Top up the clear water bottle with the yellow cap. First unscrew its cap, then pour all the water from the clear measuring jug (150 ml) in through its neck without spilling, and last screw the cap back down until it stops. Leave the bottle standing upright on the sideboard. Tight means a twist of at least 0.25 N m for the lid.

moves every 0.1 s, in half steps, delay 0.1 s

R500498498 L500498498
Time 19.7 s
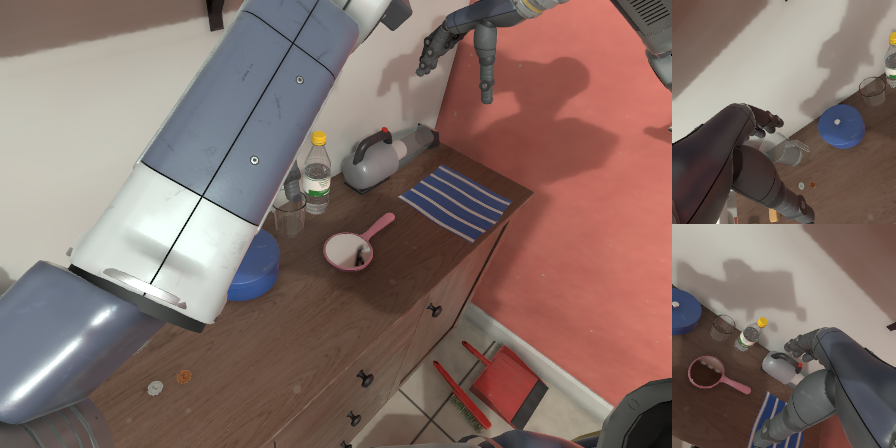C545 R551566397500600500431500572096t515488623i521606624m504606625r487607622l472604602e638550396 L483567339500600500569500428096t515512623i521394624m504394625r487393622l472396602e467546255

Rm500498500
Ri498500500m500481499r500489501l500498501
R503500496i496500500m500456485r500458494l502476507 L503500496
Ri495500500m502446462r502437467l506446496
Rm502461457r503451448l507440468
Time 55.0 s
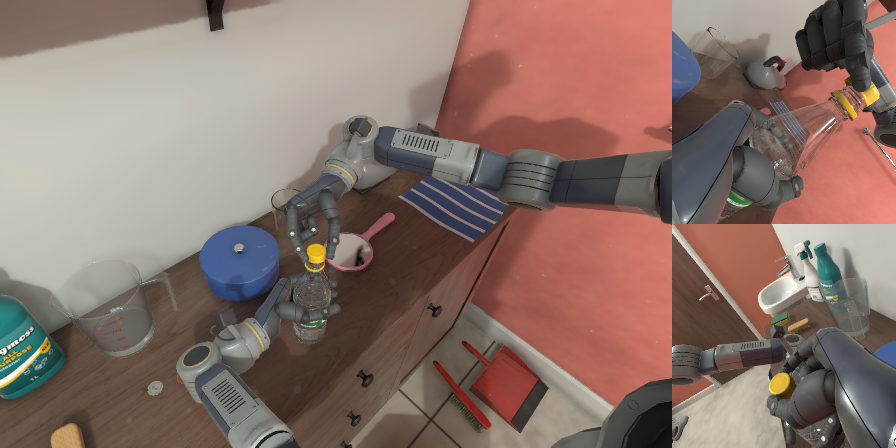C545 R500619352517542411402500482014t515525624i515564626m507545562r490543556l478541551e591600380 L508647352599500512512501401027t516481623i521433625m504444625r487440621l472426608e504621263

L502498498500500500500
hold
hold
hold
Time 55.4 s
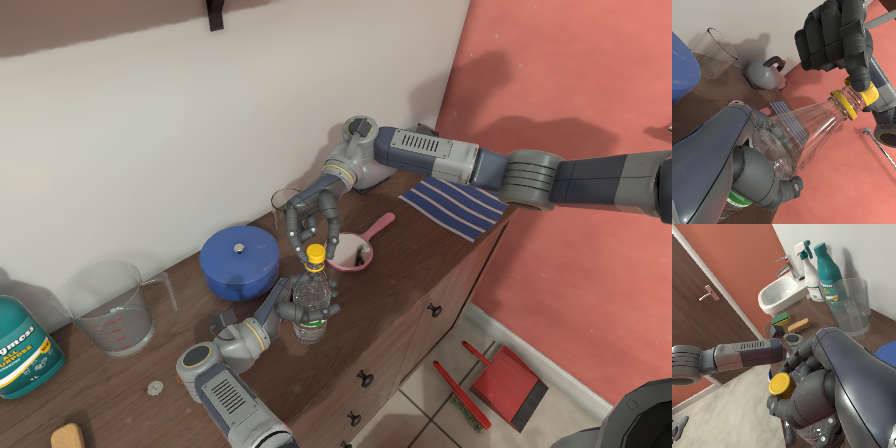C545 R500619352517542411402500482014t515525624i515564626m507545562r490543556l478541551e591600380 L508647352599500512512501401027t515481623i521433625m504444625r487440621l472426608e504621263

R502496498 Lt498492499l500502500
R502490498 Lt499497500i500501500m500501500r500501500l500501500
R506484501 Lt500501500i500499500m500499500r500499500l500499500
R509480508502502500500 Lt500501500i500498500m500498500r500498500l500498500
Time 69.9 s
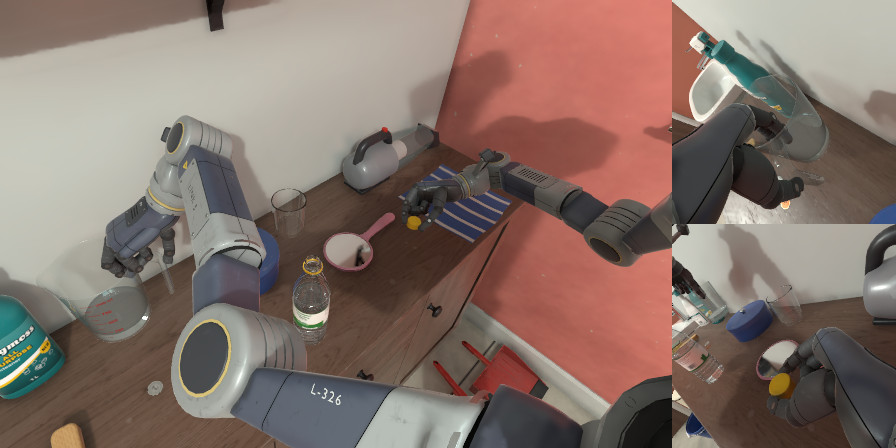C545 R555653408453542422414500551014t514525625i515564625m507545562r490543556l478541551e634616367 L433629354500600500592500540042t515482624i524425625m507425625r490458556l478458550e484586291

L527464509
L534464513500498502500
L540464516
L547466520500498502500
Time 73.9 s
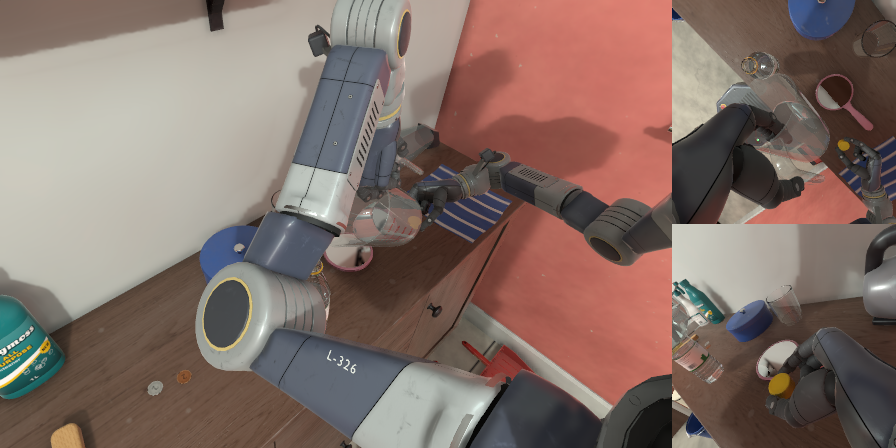C545 R555653408453542422414500551014t516525624i515564625m507545562r490543556l478541551e634616367 L527590371562562549548421539042t516482624i524425625m507425625r490457556l478458550e488582298

hold
L499498494e491494494
Rt500517496 L496496491503500496500e484492487
L490494490503500495500e483494482
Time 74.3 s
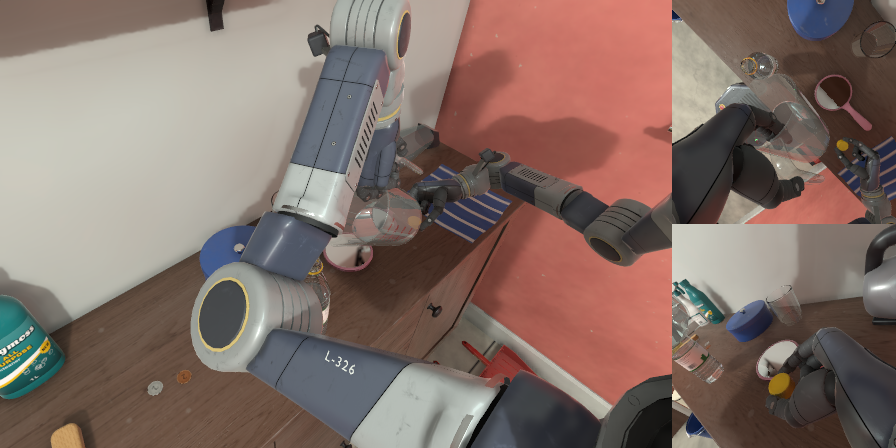C545 R555653408453542422414500551014t516525624i515564625m507545562r490543556l478541551e634616367 L527590371562560550547420538042t516482624i524425625m507425625r490457556l478458550e487581297

L488494487505500495500e484498480
L487494485505500495500e482498478
L487494485505500493500e482500476
L484494487506500491500e483502474
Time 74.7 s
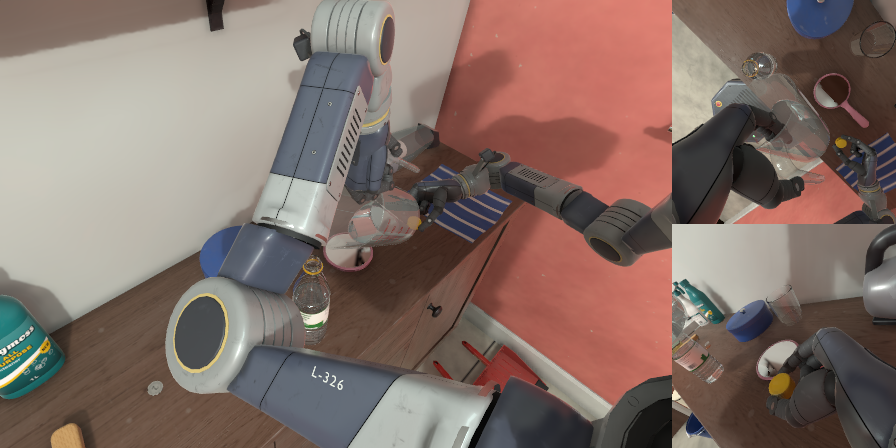C545 R555653408453542422414500551014t515525625i515564625m507545562r490543556l478541551e634616367 L524589369564556552544417535042t516482624i524425625m507425625r490457556l478458550e483581292

L484494487506500491500e485504475
L485494485505500493500e485502475
L487494485505500495500e485500475
L490496488505500495500e486498477
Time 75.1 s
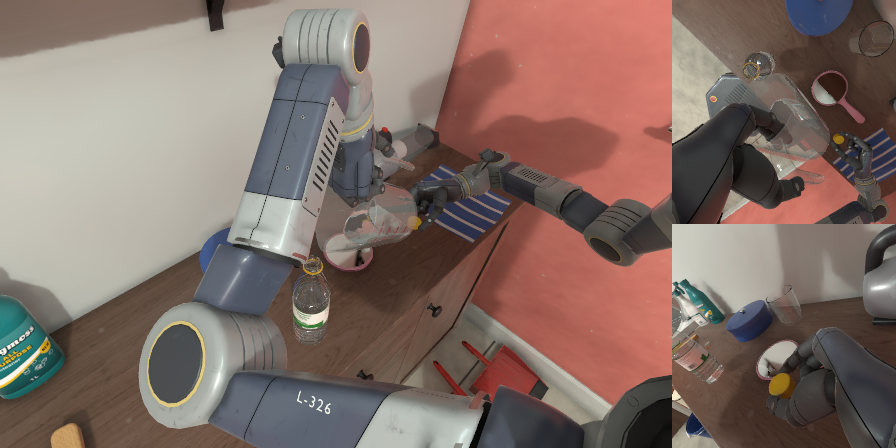C545 R555653408453542422414500551014t515525625i515564625m507545562r490543556l478541551e634616367 L521588367567550554539413532042t516482624i524425625m507425625r490457556l478458550e479581286

L492496490505500495500e490502480
L492496490505500495500e495506485
L492498490503500495500
L493498493503500495500
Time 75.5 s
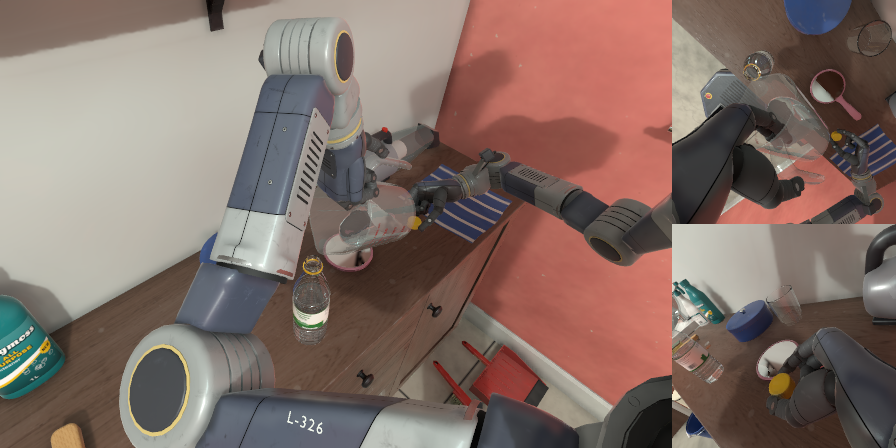C545 R555653408453542422414500551014t515525625i515564625m507545562r490543556l478541551e634616367 L519588365569546556536411529042t516482624i524425625m507425625r490457556l478458550e478582282

L495498493503500496500
L495496493503500496500
L495496493
L497498493502500498500
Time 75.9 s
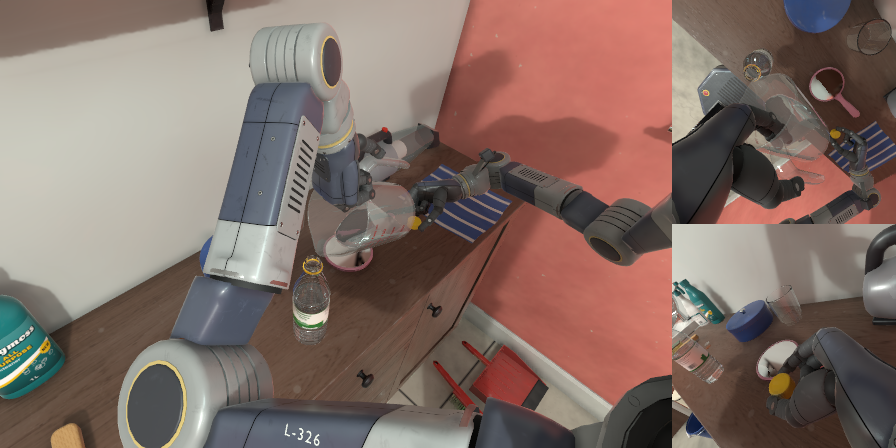C545 R555653408453542422414500551014t515525625i515564625m507545562r490543556l478541551e634616367 L518587364570543556533410527042t516482624i524425625m507425625r490457556l478458550e478584281

hold
hold
hold
hold
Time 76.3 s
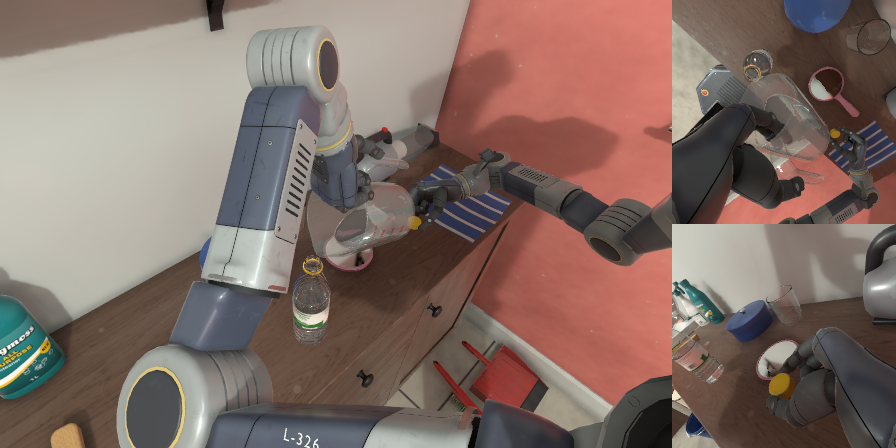C545 R555653408453542422414500551014t515525625i515564625m507545562r490543556l478541551e634616367 L518587364570543557533410527042t516482624i524425625m507425625r490457556l478458550e478584280

hold
hold
hold
L499498496502500498500
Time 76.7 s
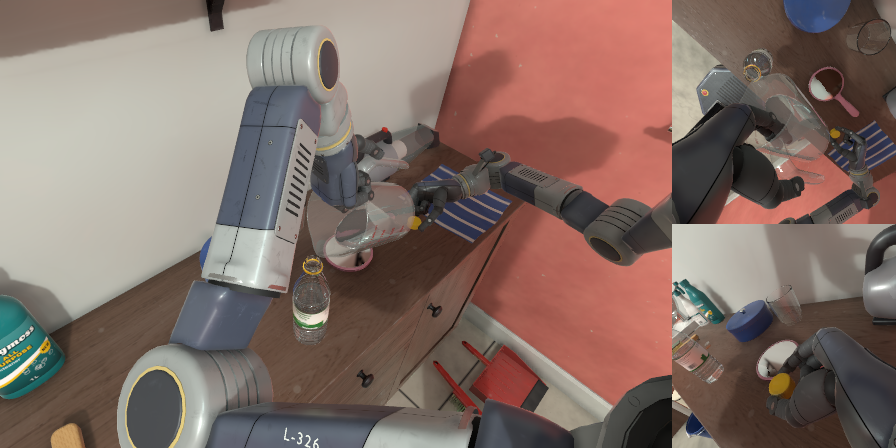C545 R555653408453542422414500551014t515525625i515564625m507545562r490543556l478541551e634616367 L518587364570543557533410527042t516482624i524425625m507425625r490457556l478458550e478584280

L497498495503500496500t502466489
L495496493503500496500
L495496493503500496500
L497498493505500497500
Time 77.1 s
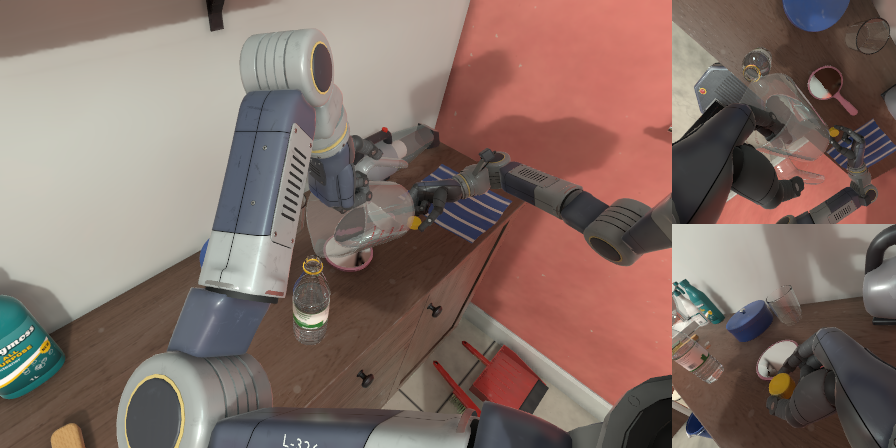C545 R555653408453542422414500551014t515525625i515564625m507545562r490543556l478541551e634616367 L517587364571540557531408525042t516482624i524425625m507425626r490457556l478458550e478585279

L497498493505500497500
L497498493503500496500
L497498495503500496500
L495498495503500496500
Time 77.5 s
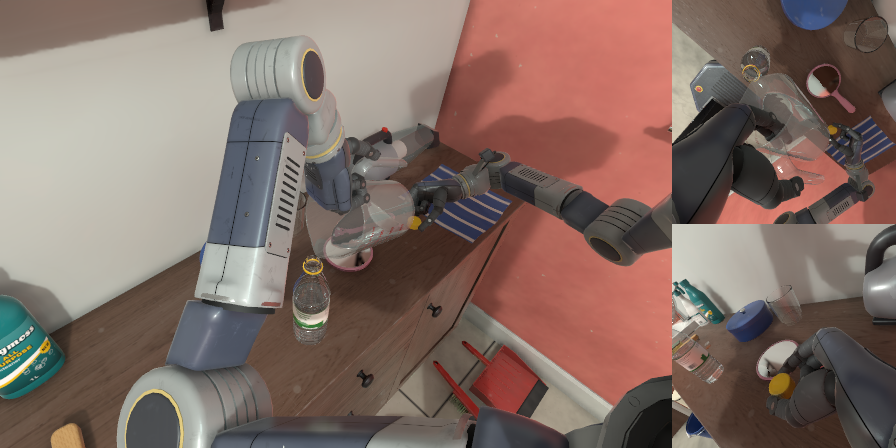C545 R555653408453542422414500551014t515525625i515564625m507545562r490543556l478541551e634616367 L516587363572537558529407523042t516481624i524425625m507425626r490457556l478458550e478587277

L495496493503500496500
L497496493503500496500
hold
L499496496502500498500
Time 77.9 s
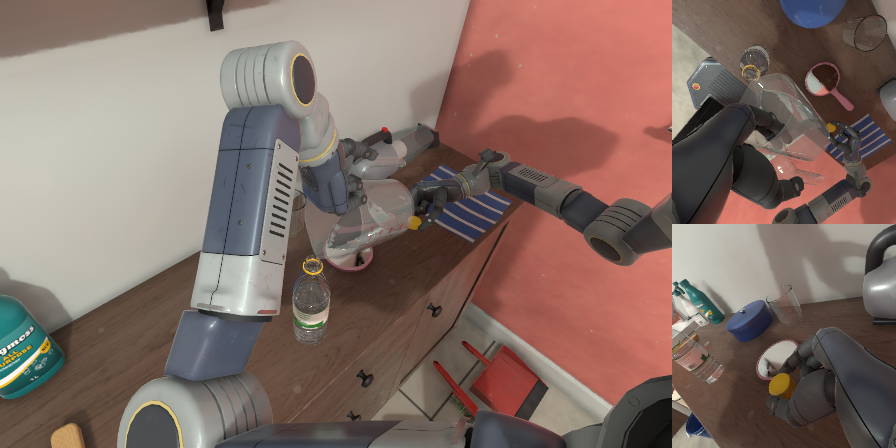C545 R555653408453542422414500551014t515525625i515564625m507545562r490543556l478541551e634616367 L516587363573535559527406522042t516481624i524425625m507425626r490457556l478458550e478588276

hold
L499498496503500496500
L499498496
L499496496
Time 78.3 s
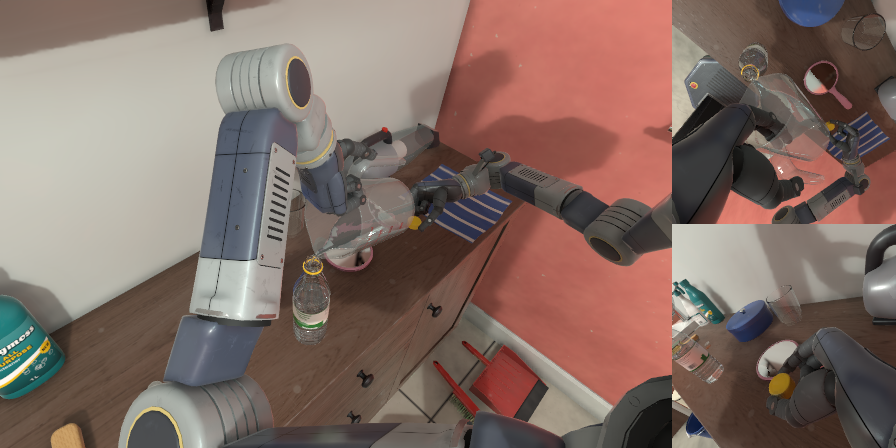C545 R555653408453542422414500551014t515525625i515564625m507545562r490543556l478541551e634616367 L515587362574533559525406521042t516481624i524425625m507425626r490457556l478458550e478589276

L499496496502500498500
L499498494
L499498494503500496500
L499496496
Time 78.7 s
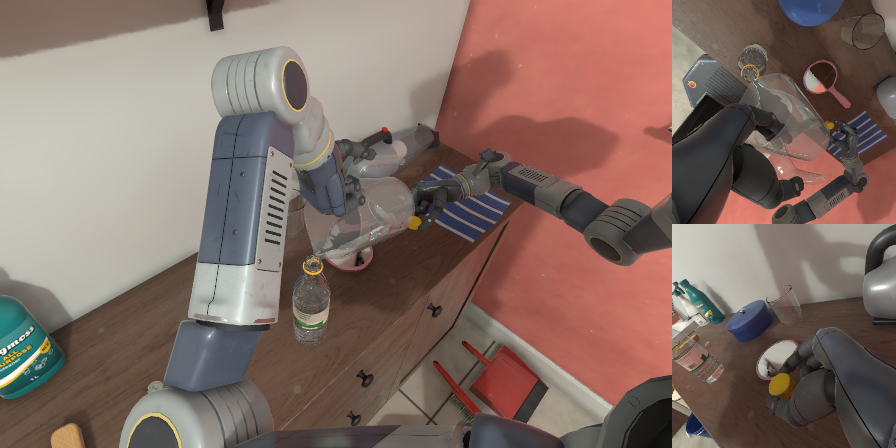C545 R555653408453542422414500551014t515525625i515564625m507545562r490543556l478541551e634616367 L515586362574531560524405519042t516481624i524425625m507425626r490457556l478458550e478590275

L499496496
L499498496502500498500
L499498496
hold
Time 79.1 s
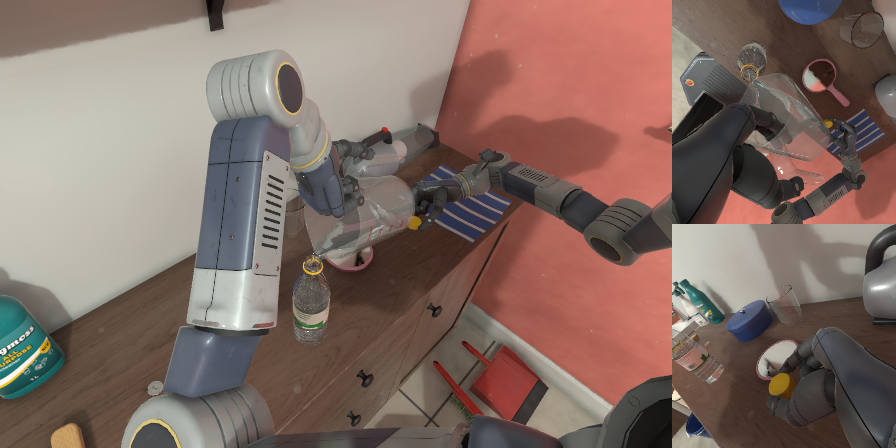C545 R555653408453542422414500551014t515525625i515564625m507545562r490543556l478541551e634616367 L514586362574530560523405518042t516481624i524425625m507425626r490457556l478458550e478591274

hold
hold
hold
hold
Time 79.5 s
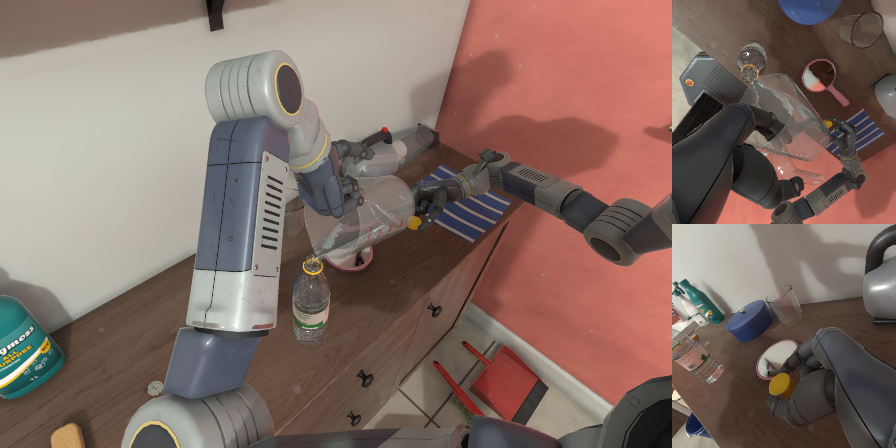C545 R555653408453542422414500551014t515525625i515564625m507545562r490543556l478541551e634616367 L514586362574530560523405518042t516481624i524425625m507425625r490457556l478458550e478591274

hold
hold
L499498496500500498500
hold
